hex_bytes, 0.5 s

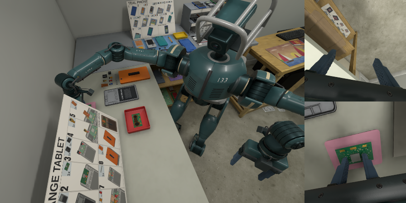R -384 628 438, 1 100 0, 27 0 -96, 32. L 346 562 115, -12 97 -22, 85 -1 -53, 86. Base. Camera 1516, -1 79 61, 100 1 0

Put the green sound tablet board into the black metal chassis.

7FE80785A800800800B6080080080080080080036F800800800
